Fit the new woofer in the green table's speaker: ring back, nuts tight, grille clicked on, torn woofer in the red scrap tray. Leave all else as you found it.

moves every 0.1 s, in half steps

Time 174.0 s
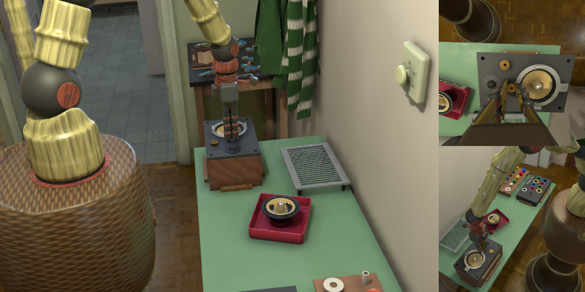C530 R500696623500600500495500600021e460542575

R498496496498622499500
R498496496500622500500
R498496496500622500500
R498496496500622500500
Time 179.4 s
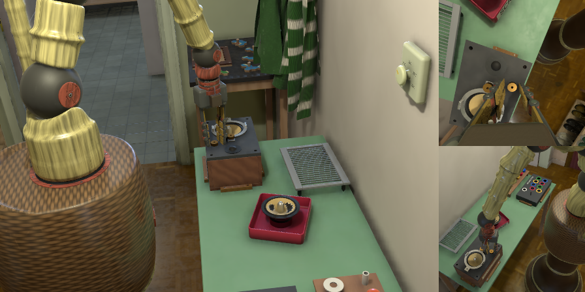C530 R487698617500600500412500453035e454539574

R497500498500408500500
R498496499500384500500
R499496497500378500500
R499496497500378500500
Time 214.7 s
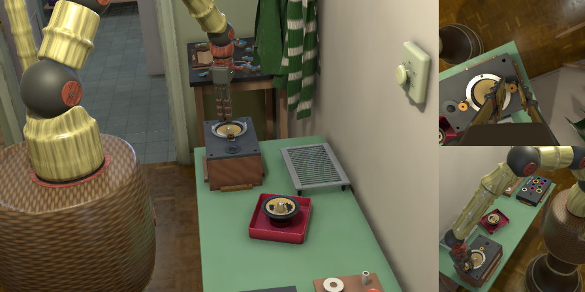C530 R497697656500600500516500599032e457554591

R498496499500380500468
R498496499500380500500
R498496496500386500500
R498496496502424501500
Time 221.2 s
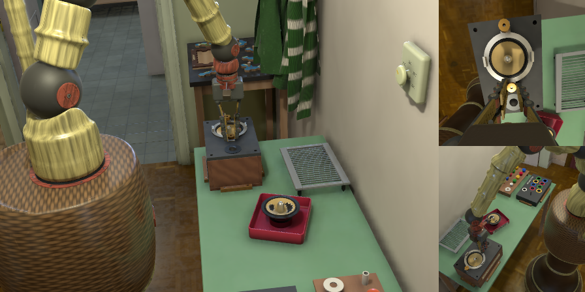C530 R500696622500600500600500491021e460542575

R498496499501620498500
R500496500501616498500
R500496500501590498500
R501496498501562498500
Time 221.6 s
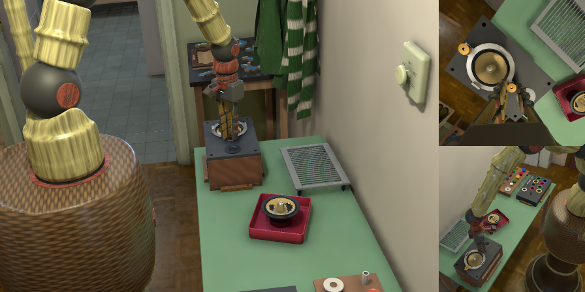C530 R500697622500600500571500430021e460542575

R499496497500472500500
hold
hold
hold
hold
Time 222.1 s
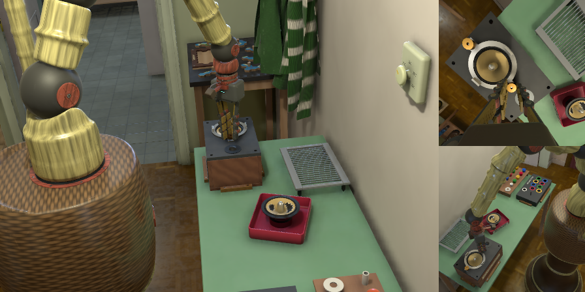C530 R500697622500600500581500442020e460542575

R499496497500516500500
R498496499502536501500
R498496499503550499500
R498496499501550498500
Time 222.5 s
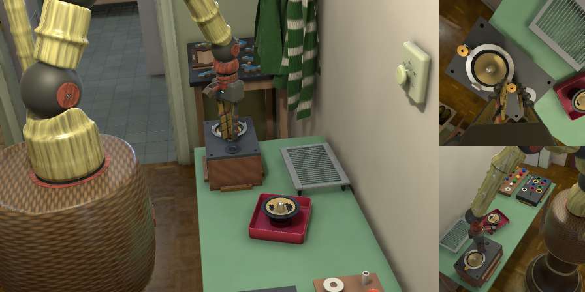C530 R500697622500600500569500428020e460542575

R499496497500540500500
R499496497500528500500
R499496497500522500500
R499496497501520498500
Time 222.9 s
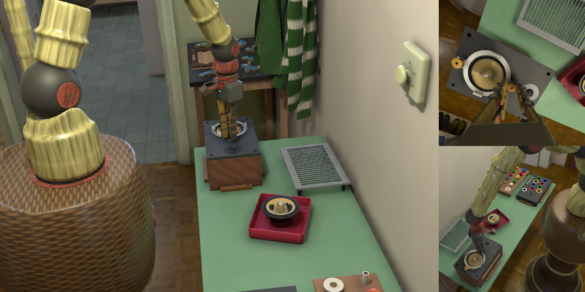C530 R500697622500600500553500415021e460542575

R499496497501520498500
R499496497500518500500
R499496497500512500500
hold
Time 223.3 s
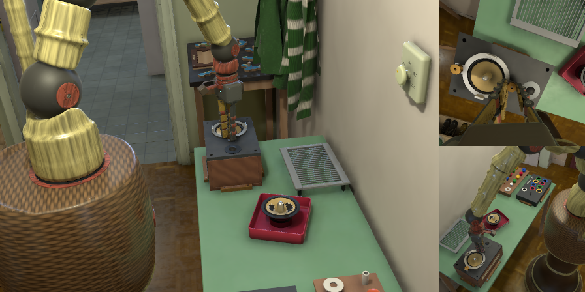C530 R500697623499600500544500410021e460542575

hold
R499496497501548498500
R499496497500594500500
R499496497500622500500
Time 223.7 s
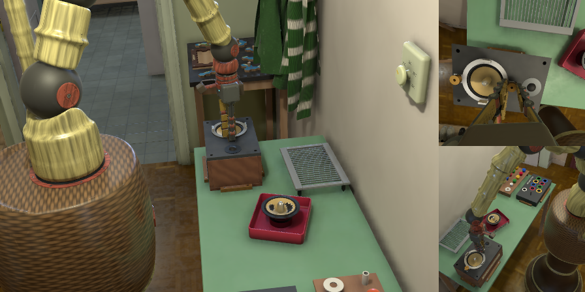C530 R500697623500600500516500401021e460542575

R499496497500624500500
R499496497498626499500
R499496497498620499500
R499496497500500500500
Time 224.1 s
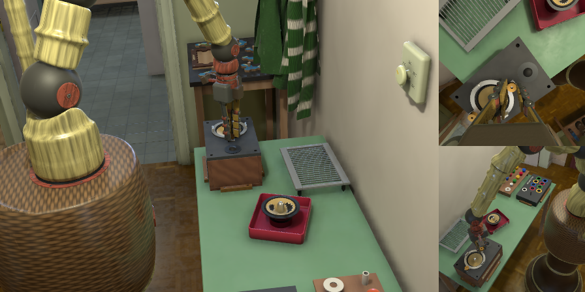C530 R500697623499600500439500421021e460542575

hold
hold
R498496499
hold
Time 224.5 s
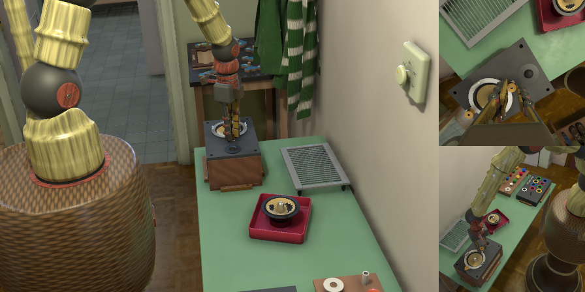C530 R500697623499600500454500411020e460542575

hold
R498496499501508498500
R498496499499528497500
R498496499499546497500
R498496499501552498500
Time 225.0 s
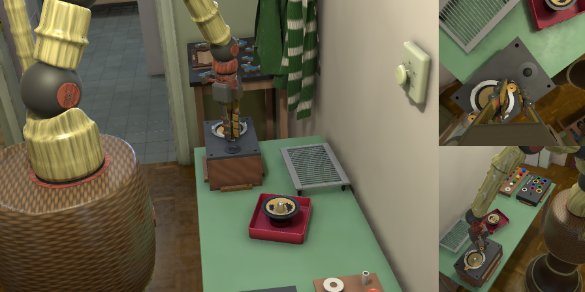C530 R500697623500600500442500419021e460542575

R499496497503546499500
R499496497500488500500
hold
hold
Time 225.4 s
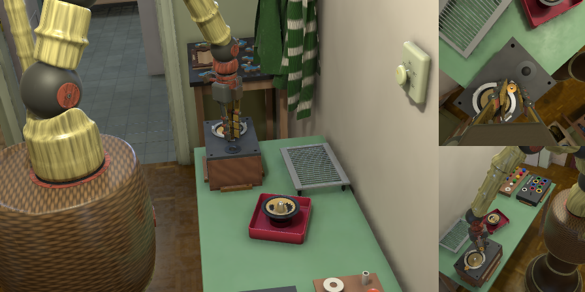C530 R500697623500600500438500421021e460542575

hold
hold
R497496498500496500516
hold
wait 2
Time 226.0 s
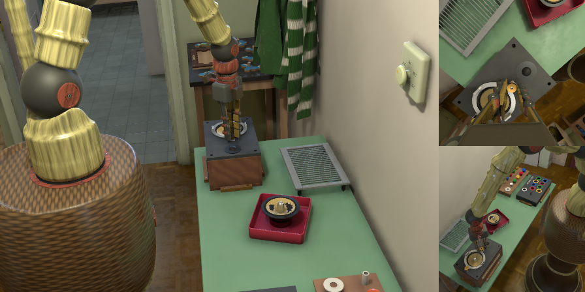C530 R500696623500600500439500421024e460542575

hold
hold
hold
hold
R498492499
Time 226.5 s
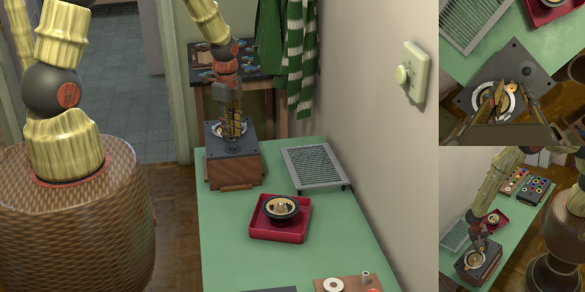C530 R500696623500600500440500420037e460542575

R498480499503500499500
R499466497506498499490
R503452492510496499500
R512450486514492500500
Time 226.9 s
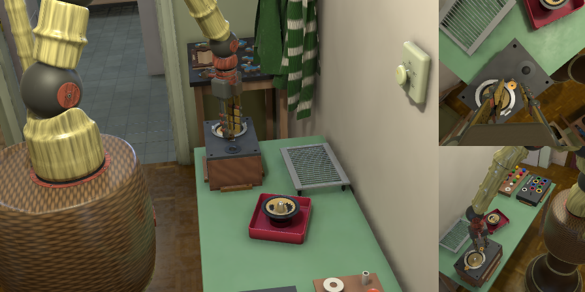C530 R500691623501600503441503419037e458538572

R526464476522490500500
R538486465526486501500
R551500457530484498500
R558502452534484496500
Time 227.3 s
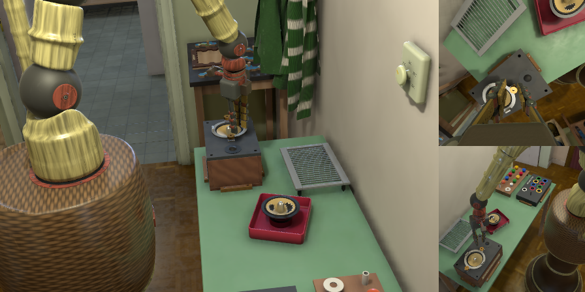C530 R507687617499598520448516416027e462535561

R561502449535482495500
R560502446535482495500
R559502448537480496500
R557504451537480496500
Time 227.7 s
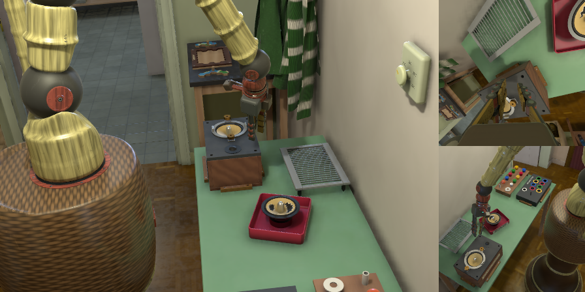C530 R520689607498591542459538417027e467541546

R556504456537480496500
R556506456538482494500
R561510449536484493500
R565518442537484491500
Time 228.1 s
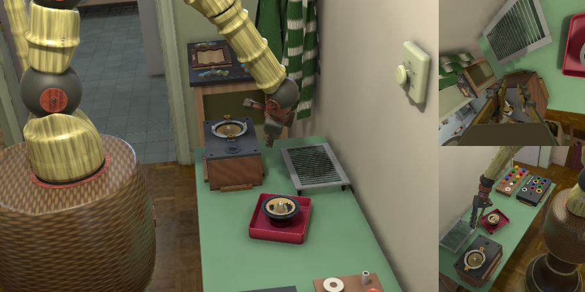C530 R532690598493577563470559425027e476553534

R570522439537486488500
R570532439537488488500
R571538441537488488500
R567544444535488487500
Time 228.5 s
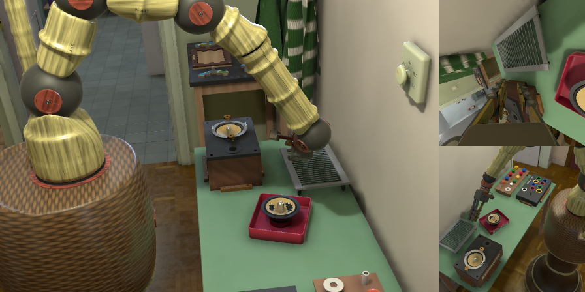C530 R546697587490559580482578440027e489572523

R562544447536492486500
R553542454536494486500
R547540459536496486500
R546538461533496486500
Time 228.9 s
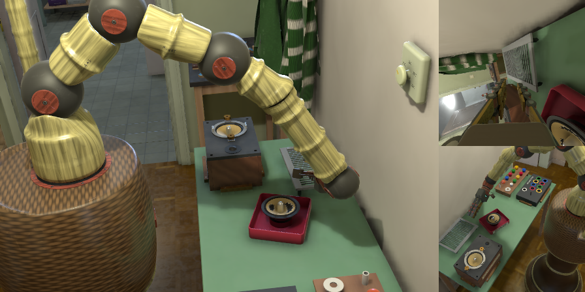C530 R559706577489539592493592461027e499597513

R543538464531496487500
R541538467528496487500
R531530475521498490500
R518520483514500493500
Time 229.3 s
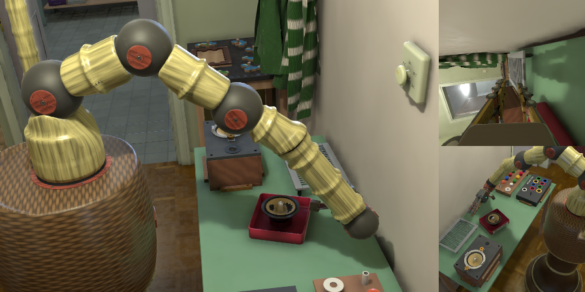C530 R567714570488521597501598479027e504621507

R509504494e496550495
R500500500e494530501
Re501518503
R497496501500500500500
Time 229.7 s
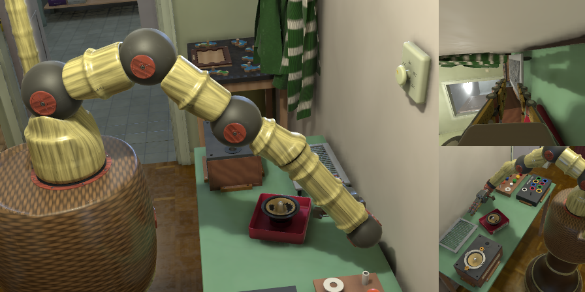C530 R568715569489518598503598482027e503626506

hold
hold
hold
hold
hold
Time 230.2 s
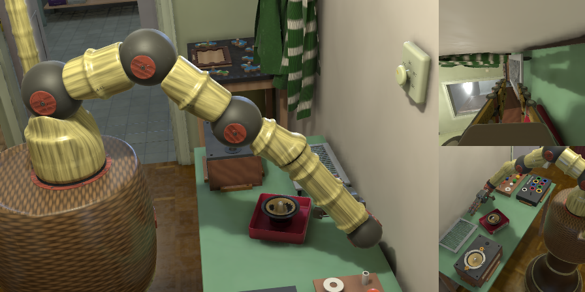C530 R568715569488518598502598482027e503627506

hold
R498496503
R497496505
hold
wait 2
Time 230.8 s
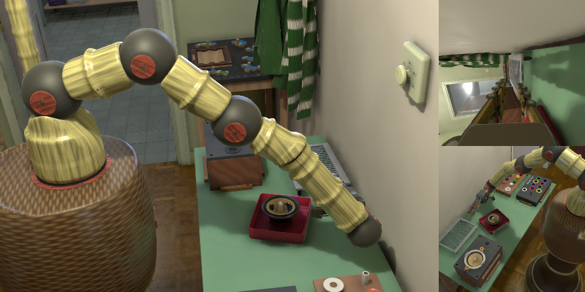C530 R568715570488518598502598482027e503626506

R496504502
R495516504500502500500
R492530509
R493536514
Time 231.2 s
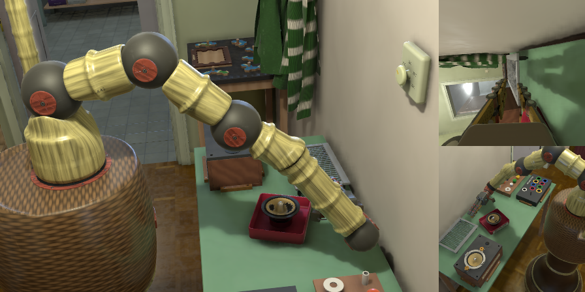C530 R567720571489518598502598482027e503629507

R493530522500502500500
R493520529
R495508533
R494504537
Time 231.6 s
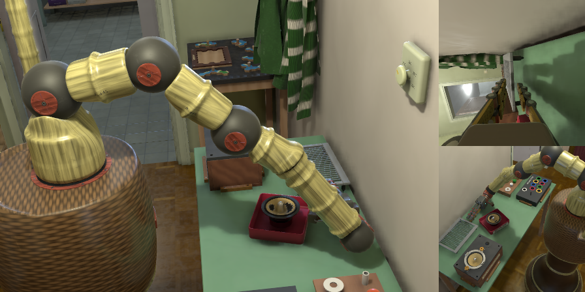C530 R567724577490518598502598482027e502634509

R494502537
R494502537
R494502530
R496500524
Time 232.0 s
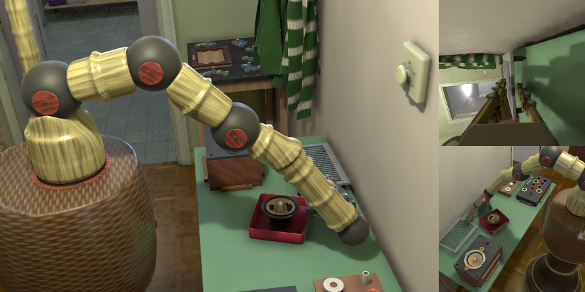C530 R566725584490518598502598482027e502634514

R497498512
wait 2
R497496498500500500473
hold
R497496501
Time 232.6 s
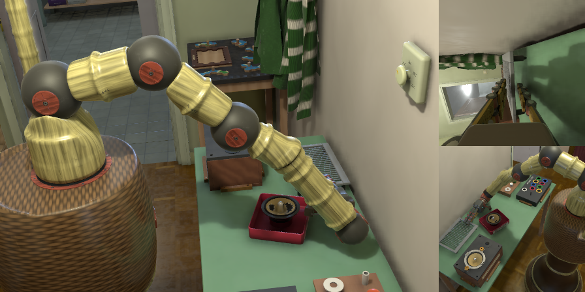C530 R566725585490518598502598482027e502634515

hold
hold
hold
hold
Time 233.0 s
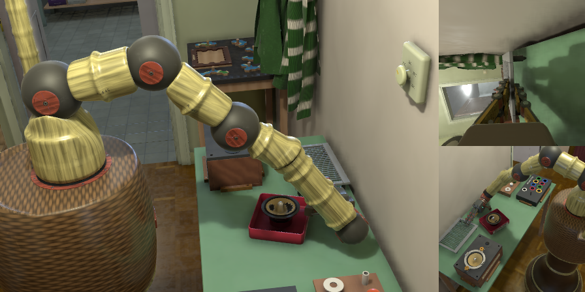C530 R566725585490518598502598482011e502634515

hold
hold
hold
hold
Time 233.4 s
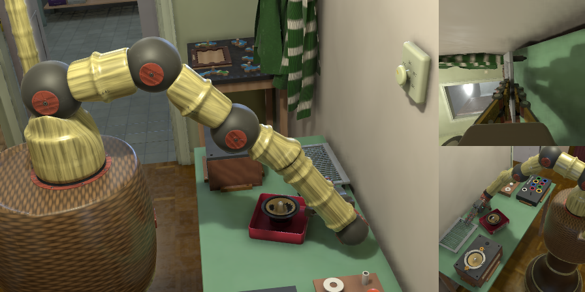C530 R566725585490516598502599484010e502635515

hold
hold
hold
hold
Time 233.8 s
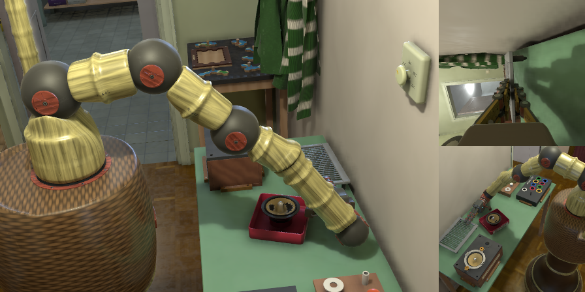C530 R566725585490515598502599485009e502636515

R497494498496500499500
R497486498500500500500
R498474499507500500500
R497460501513500502500
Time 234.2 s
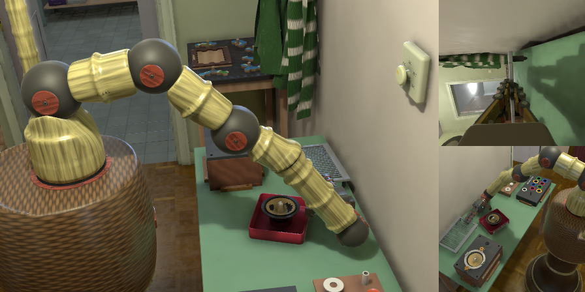C530 R566722585490511599502599489008e502636514

R493438500515500503500
R489414502518500502500
R483396503516500501500
R472390505516500501500
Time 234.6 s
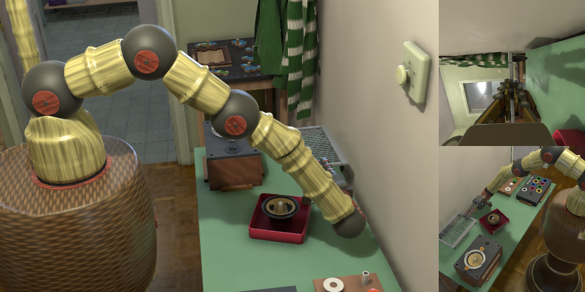C530 R564706585491501600500600499007e502627514

R456394512
R436410517
R414436524
R399462529
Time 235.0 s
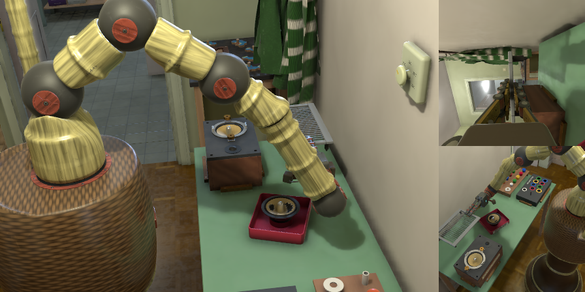C530 R550690589491499600500600501007e498606516

R391480530503498499500
R391488530
R389492529
R391496530502500501500e457484522
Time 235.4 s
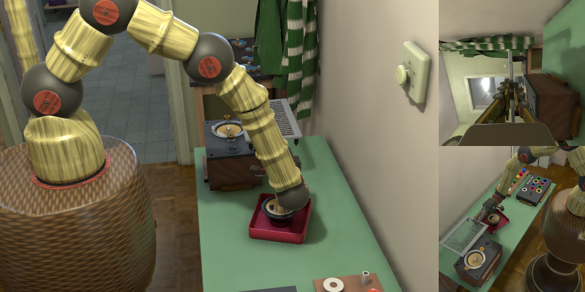C530 R529688595492498600500600502007e490596520

R392496529
R396496526
R411498522
R428502517
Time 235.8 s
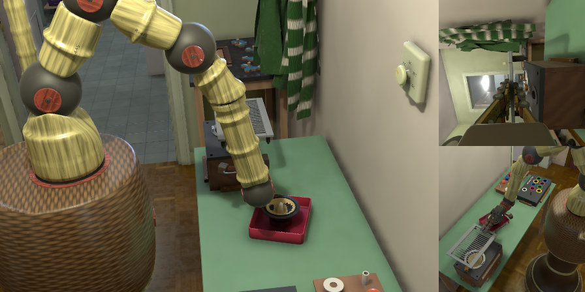C530 R509689600492498600500600502007e482591524

R449508512
R461516508
R471518504
R476516503
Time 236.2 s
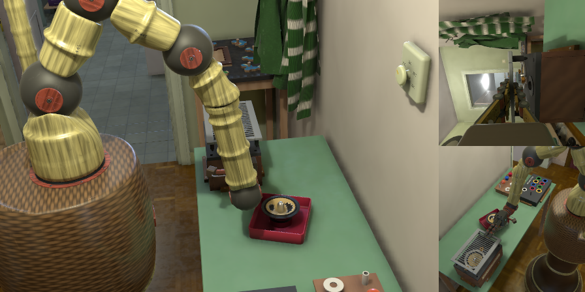C530 R502692602492498600500600502007e480593527

R487506501
hold
R499496497
hold
Re521498504
